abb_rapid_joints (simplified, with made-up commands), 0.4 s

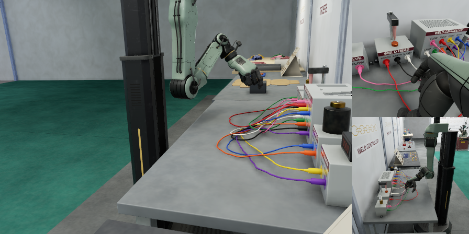R joints -64 -11 137 -42 -110 101, 349 236 138, 27 36 -89, 68 -73 -9, 42, tips 20 14 144, 19 98 145, 8 53 90, -13 48 80. Torso joints 687. Base. Camera 309 -1218 364, -23 94 -25, 97 23 -5
MoveAbsJ [-64.4,-11.2,137.3,-41.8,-110.0,101.0], v10, fine, tool0;
g_MoveTo 42.5;
Set_thumb [19.6,13.9,143.7];
Set_index [19.3,98.3,145.2];
Set_middle [7.7,52.6,89.5];
Set_ring [-13.3,47.9,80.1];
Set_torso [687.3];
Set_base [0.0,0.0,0.0];

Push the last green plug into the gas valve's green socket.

MoveAbsJ [-64.9,-12.3,139.1,-41.9,-110.2,99.6], v30, fine, tool0;
g_MoveTo 42.4;
Set_thumb [19.2,14.3,143.7];
Set_index [19.2,99.1,144.5];
Set_middle [7.4,52.7,89.0];
Set_ring [-13.3,48.0,79.5];
